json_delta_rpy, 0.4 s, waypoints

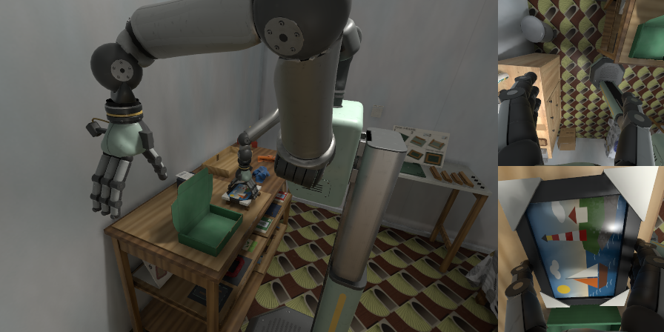R 462 -335 64, 1 0 -100, -100 0 -1, 126, tips 0 -83 140, 23 81 142, 0 81 142, -23 81 142. L 366 445 523, 0 0 -100, 0 -100 0, 126, tips 0 76 145, 23 -74 147, 0 -74 147, -23 -74 147. Base. Camera -7 762 798, 34 -84 -43, -92 -40 6

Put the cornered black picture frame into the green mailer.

{"right": {"position": {"x": -1.3, "y": 11.9, "z": 23.7}, "thumb": {"thumb_x": 0.0, "thumb_y": 24.8, "thumb_z": 8.8}, "index": {"index_x": 0.0, "index_y": -12.1, "index_z": 4.6}, "middle": {"middle_x": 0.0, "middle_y": -14.2, "middle_z": 5.6}, "ring": {"ring_x": 0.0, "ring_y": -11.9, "ring_z": 4.6}}, "left": {"position": {"x": 0.3, "y": -0.1, "z": -0.2}}, "base": {"forward": 0.0, "left": -0.2, "turn_left": 0.0}}
